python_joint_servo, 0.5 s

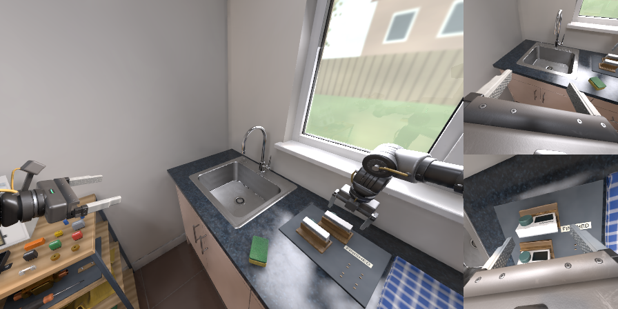R joints 105 44 -114 82 -72 4 -2, 615 -418 132, 18 -4 -98, -76 -64 -11, 110. L joints 1 69 39 135 -65 -2 -91, 472 403 331, 83 -44 -35, -52 -83 -19, 110. Torso joints 812. Base. Camera 140 6 628, 89 7 -45, 7 -100 0
right.servo_j([1.831, 0.775, -1.983, 1.428, -1.248, 0.072, -0.040])
right.gripper.move(0.110)
left.servo_j([0.014, 1.197, 0.685, 2.357, -1.135, -0.036, -1.585])
left.gripper.move(0.110)
torso.move(0.812)
base.move(0.000, 0.000, 0.000)

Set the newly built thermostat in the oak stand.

right.servo_j([1.906, 0.881, -1.938, 1.712, -1.276, -0.085, 0.122])
left.servo_j([0.016, 1.200, 0.679, 2.357, -1.132, -0.039, -1.583])
